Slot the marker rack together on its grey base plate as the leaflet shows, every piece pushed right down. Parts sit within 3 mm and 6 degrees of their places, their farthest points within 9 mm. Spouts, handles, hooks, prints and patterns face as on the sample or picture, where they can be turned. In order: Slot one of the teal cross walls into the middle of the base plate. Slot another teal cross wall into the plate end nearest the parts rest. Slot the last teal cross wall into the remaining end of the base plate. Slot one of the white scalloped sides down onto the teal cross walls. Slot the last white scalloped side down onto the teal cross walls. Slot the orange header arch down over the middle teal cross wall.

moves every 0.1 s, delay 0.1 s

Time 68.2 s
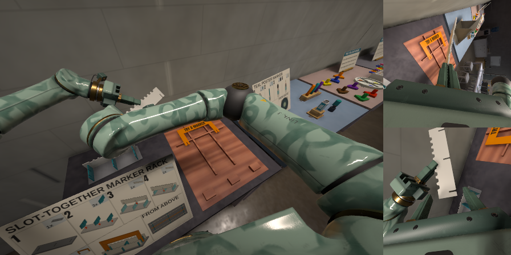C546 R444573332467557576565571474075e528546319 L444580360578556528563428469003e389543273

R500520518495486493500 L475507478509510511500
R500530530496485492500 L474509477510510512500
R504534534499485492500 L474513477509510512500
R509536535502485492500 L473517477509510512500
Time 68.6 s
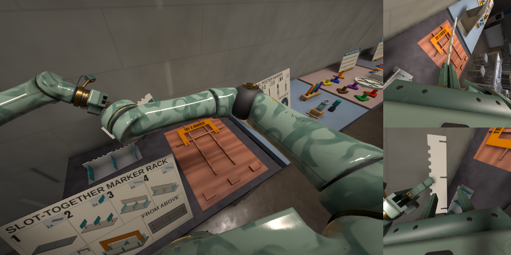C546 R445580338461565565576562483048e536548321 L433583351572565527568445451003e380542264

R513536535504486492500 L473521477510510512500
R518536534506487492500 L473526477510510512500
R522537531507489491500 L473530477509509511500
R526537528508490490500 L473534478509509512500
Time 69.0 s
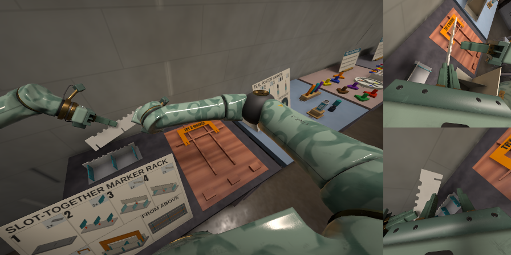C546 R450596353456567560585552504048e546554323 L421593340563573527567466434003e374543255

R528536525508490490500 L473537478509510512500
R530538523508490490500 L473540478509510511500
R531536521509491489500 L474541479509509511500
R533536518509491488500 L478540482508507510500
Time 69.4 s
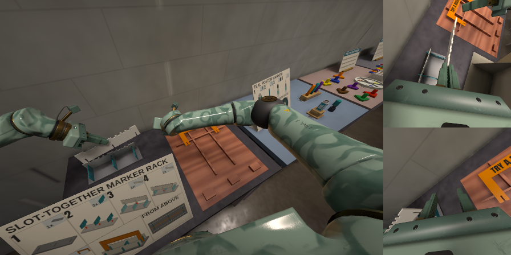C546 R463613365457566562590537523048e555558322 L409609331554579529560488421003e369547245

R535536515509491487500 L484538487506505507500e498510492
R535535513509492487500 L490533493504503505500
R532532511508492488500 L496524497
R528526509507494490500e508504497 L499514499
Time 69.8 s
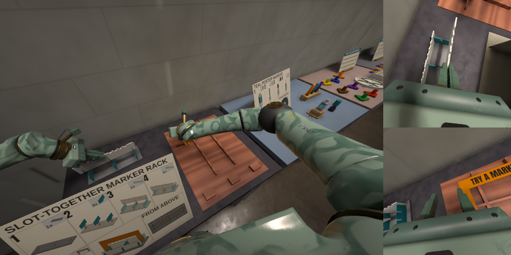C546 R478629373462565566591514539048e562562321 L401626324547582532553502415003e368551241

R520519506505496493500 L500504499500500500500
R512511504503497496500 L500500499
hold
R501500500
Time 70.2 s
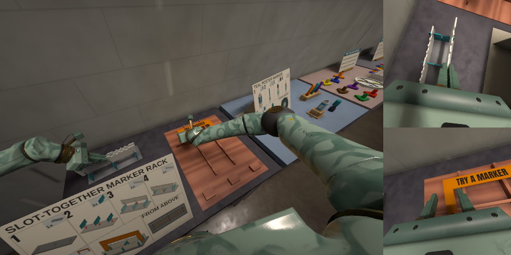C546 R487638376464564568589500546048e564564320 L401630324547582532553503415003e369553241

hold
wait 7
R499499500
hold
hold
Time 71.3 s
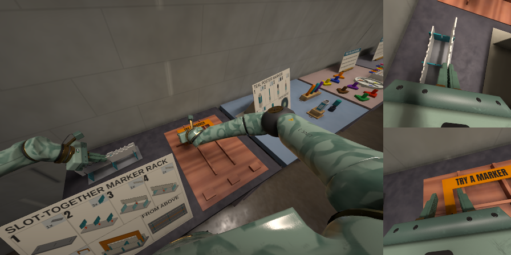C546 R487638376464564568589500546048e564564320 L401630324547582532553503415003e369553241

hold
R499507500 L501502499499500499500
R498516501 L502504499497499498500
R497521503500501501500 L502505500
R496521505 L501505500
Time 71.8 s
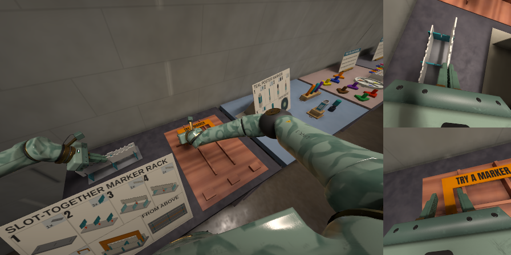C546 R486642377464564568589500546048e562567319 L401631324548582531553500415003e369554242

R497517504 L500505500
R498511502 L500506499
R499505501 L500508499
L500509499
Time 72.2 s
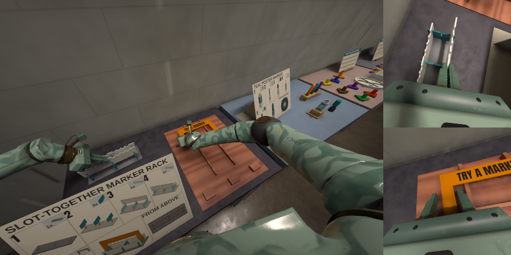C546 R485650379464564568589501546048e557572317 L402634324548583530554500416003e370555243

L500507500
hold
hold
R500500500500500500472
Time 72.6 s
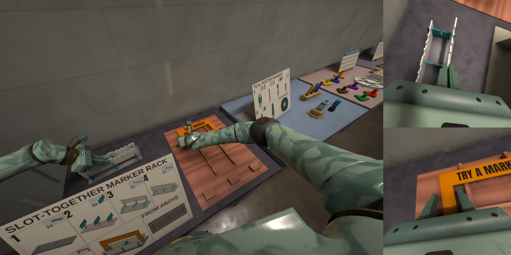C546 R485650379464564568589501546048e557572317 L402636324548582530554499416003e370556244

hold
hold
hold
hold
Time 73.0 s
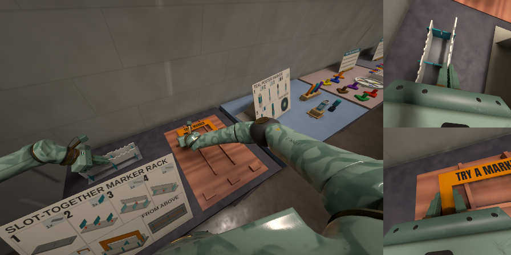C546 R485650379464564568589501546028e557572317 L402636324548582530554500416003e370556244

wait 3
L500502499
L500504499500501499500
L500506499
L500506499
L500506498
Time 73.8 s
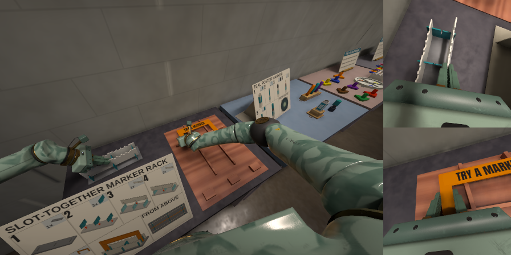C546 R485650379464564568589501546028e557572317 L402637324549582530553499415003e371557244

L500506498
L500506499
L500506499
L500507499
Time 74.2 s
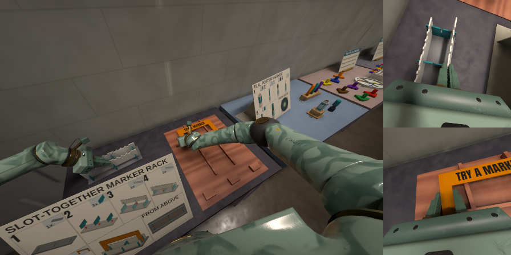C546 R485650379464564568589501546028e557572317 L402638324549582530553499415003e371558244

L500509499
L499509498
hold
L499509498500500500500
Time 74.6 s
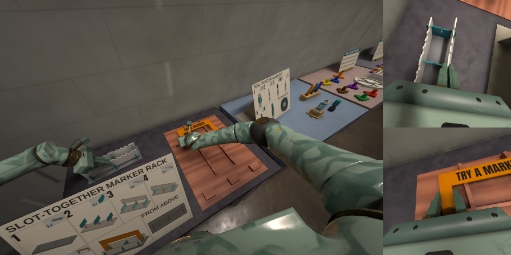C546 R485650379464564568589501546028e557573317 L401639325549582530553499415003e371559245

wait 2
L500514498
L500517498500500499500
L501514499
L500505499500500501500
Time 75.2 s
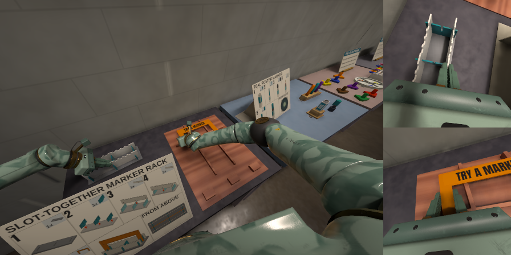C546 R485650379464564568589501546028e557572317 L402642324550581531553499415003e372561244

hold
hold
L500506499
L500510498
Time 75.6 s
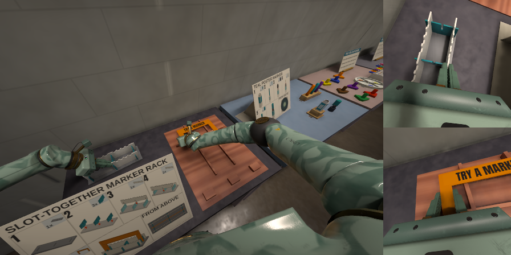C546 R485650379464564568589501546028e557572317 L402643324549582530553499415003e372561245

L501512497
L500515497
L500516497
L500516496499501500500
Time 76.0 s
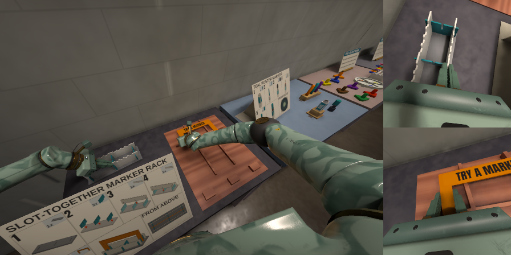C546 R485650379464564568589501546028e556573317 L401643325549581531554500416003e372562245

hold
hold
L500508498
L500502499499500501521
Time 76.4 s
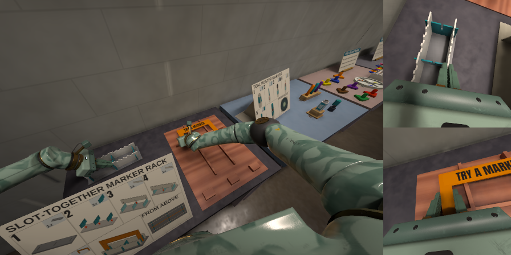C546 R484650379464564568589501546028e556573317 L401643325550580532553500415003e372562245

L500500499
hold
hold
R500498500 L500498500
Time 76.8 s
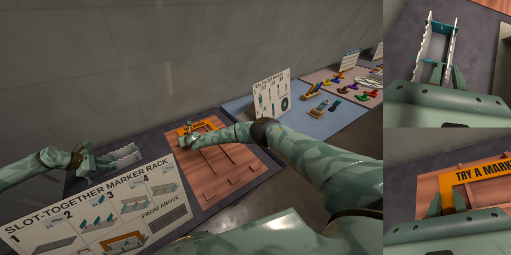C546 R485650379464564568589501546028e557572317 L402643324550581531553500415024e372561244

R500492500 L500491500
R500482500 L501481499499500500500
R498470498 L502468501498499498500
R494461494501499501500 L502459503497497495500
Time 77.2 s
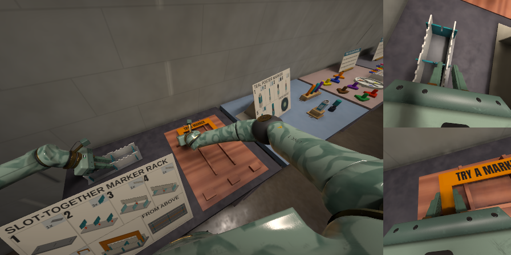C546 R485646379464564568589501546028e559570318 L402639324549581531553499415024e371559243

R488456490503498502500 L503452506494495490500
R481454486504496503500 L505449509491493487500
R478454484504496504500 L506449511491492487500
R478454483505496505500 L506448511491492486500e500483508
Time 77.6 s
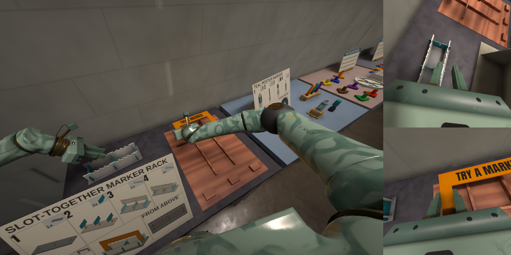C546 R479628375460560569587502549028e563561321 L403619327557577528559485421024e369552243

R479455483505496504500e499483505 L505449510491493486500
R478454483505496504500e496482505 L505448511491493486500
R478454483505496504500e495484504 L506448511491492486500
R478456483504496504500e494485503 L506448511491492487500
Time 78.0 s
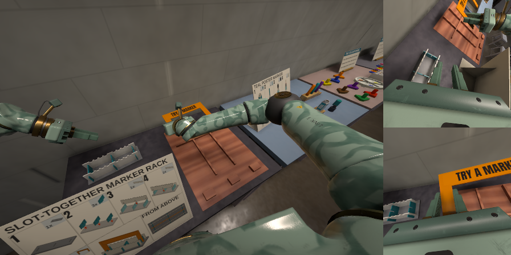C546 R470607367452552571584504554028e563554323 L405596332569568525563461432024e370544246

R476455482505496505500e491485503 L505447511490492487500
R475457480505496505500 L505448511491492486500
R473460478506495505500 L505449511491492486500
R470463476507495506500 L504449511491492487500
